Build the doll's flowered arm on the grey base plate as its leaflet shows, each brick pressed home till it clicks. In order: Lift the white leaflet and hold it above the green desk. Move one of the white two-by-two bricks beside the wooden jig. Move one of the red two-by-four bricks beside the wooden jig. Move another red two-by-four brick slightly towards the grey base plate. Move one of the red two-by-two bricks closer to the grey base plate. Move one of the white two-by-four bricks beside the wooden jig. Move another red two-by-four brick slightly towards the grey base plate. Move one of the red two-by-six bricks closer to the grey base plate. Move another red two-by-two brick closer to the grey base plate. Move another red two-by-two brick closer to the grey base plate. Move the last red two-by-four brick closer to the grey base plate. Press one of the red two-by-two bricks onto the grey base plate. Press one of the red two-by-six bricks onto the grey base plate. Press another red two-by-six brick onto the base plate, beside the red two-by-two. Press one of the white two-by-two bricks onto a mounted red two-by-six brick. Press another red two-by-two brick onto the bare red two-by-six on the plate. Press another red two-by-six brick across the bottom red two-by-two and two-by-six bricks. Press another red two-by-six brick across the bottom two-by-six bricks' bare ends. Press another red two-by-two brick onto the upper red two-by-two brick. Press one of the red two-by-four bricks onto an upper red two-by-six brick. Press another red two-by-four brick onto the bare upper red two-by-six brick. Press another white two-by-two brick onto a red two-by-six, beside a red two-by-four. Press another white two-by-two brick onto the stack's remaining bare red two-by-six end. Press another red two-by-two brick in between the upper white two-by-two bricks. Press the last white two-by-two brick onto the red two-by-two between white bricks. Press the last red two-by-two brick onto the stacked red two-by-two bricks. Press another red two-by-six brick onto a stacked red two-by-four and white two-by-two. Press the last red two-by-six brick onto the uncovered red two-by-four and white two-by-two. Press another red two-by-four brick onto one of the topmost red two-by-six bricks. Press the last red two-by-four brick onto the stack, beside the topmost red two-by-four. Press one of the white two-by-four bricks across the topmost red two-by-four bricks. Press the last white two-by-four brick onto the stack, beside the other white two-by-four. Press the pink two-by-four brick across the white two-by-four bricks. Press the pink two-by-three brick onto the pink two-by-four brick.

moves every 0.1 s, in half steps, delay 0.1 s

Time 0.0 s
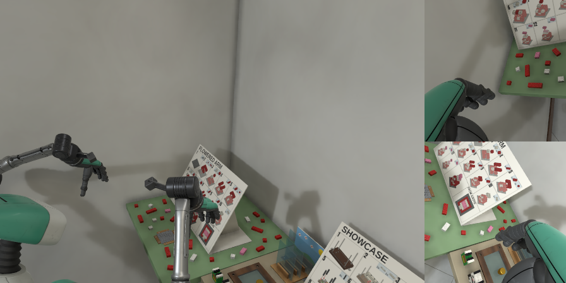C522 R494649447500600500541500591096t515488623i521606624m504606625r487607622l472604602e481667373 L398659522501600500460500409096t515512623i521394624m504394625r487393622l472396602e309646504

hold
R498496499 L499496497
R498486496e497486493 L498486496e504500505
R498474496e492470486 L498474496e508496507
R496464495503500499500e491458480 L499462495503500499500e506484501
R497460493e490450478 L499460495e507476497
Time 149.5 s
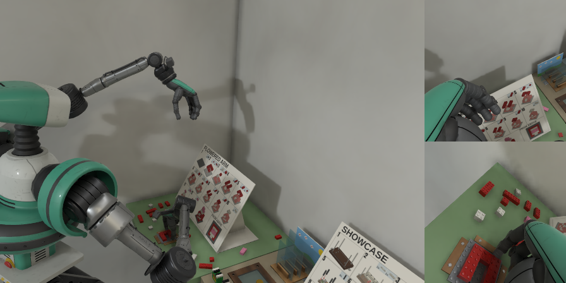C522 R467717527500600501451499587027t514518624i515576625m506545563r490543556l478542551e480665424 L481595538505593465409490460045t515483624i521423625m504423625r487423622l472420609e380584533

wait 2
R500502500t501505499i501493499
R499502502500500500500t501500500i500499500r500499500
Rt500499500i500501500
R500500500t500499500i500502500
R500496500t500498500i500502500
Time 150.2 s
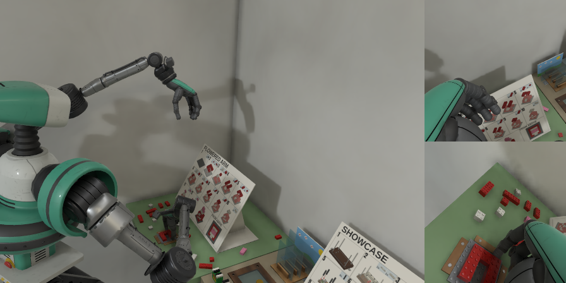C522 R467717527500600501452499587030t515516624i515578625m506545563r490542556l478542551e479666424 L481595537505594465409490460045t515483624i521423625m504423625r487423622l472420609e380584533

R500490500t500497500i500503500
R500478500t500495500i500505500m500499504r500500503l500499503
R498470503i500504500m500499507r500499504
R492472521503500502500m500498507r500497505l501498506
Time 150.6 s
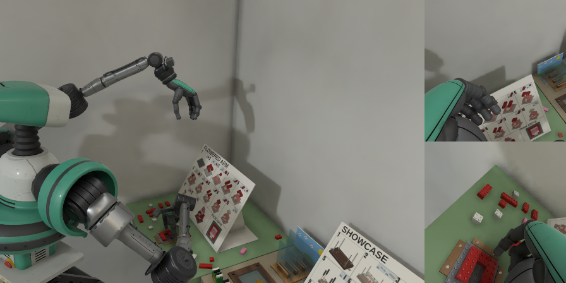C522 R466713528500600501452499587036t514512624i515582625m506544567r490542559l478541553e480665424 L481595537505594465409490460045t515483624i521423625m504423625r487423622l472420609e380584533

R485476537509500505500m500500506r500499506l500499503
R486484536509500505500m500500504l500500503
R490490524507500504500m500501503r500501503l500500502
R494494513505500503500r500500502
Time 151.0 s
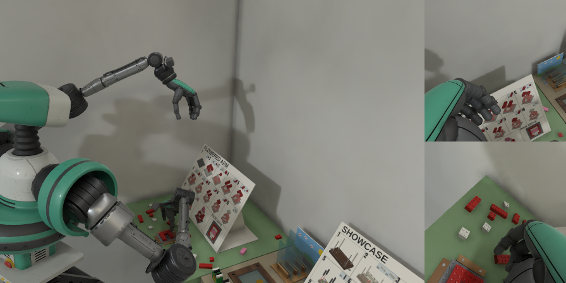C522 R464709535496600506452493587037t515511624i515583625m506543573r490540564l478540557e479667429 L481595538505593465409490460045t515483624i521423625m504423625r487423622l472420609e380584533

hold
Rl501500501
hold
R501502498
R504512493501500498500l500499501
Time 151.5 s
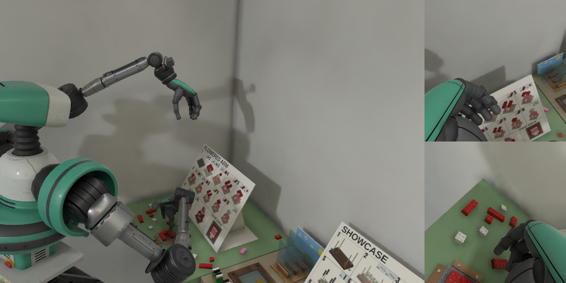C522 R464709535496600507452492587038t515511624i515583625m506544574r490540566l479540559e479667429 L481595537505594465409490460045t515483624i521423625m504423625r487423622l472420609e380584533

R507522488
R505526491
R501526498
R497526501
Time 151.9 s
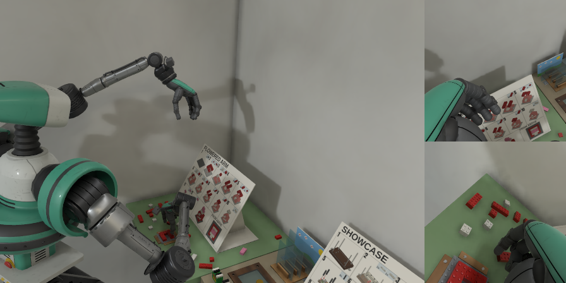C522 R465713534497600508452492587039t515510624i515583625m506544574r490540566l478539559e478667427 L481594537505594465409490460045t515483624i521423625m504423625r487423622l472420609e380584533

R497534501
R497534501t501502501
R498530499t502503502
R502512497t502504502
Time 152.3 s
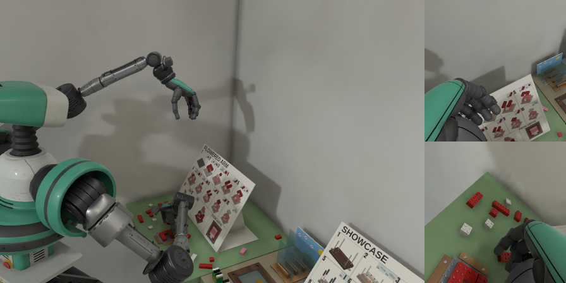C522 R464714534498600506452494587040t514508624i515583625m506544574r490540566l478539559e478668429 L480594537505594465409490460045t515483624i521423625m504423625r487423622l472420609e380584533

R499492497
R487488511t502503501
R472488523t501501500
R474498520t500499499
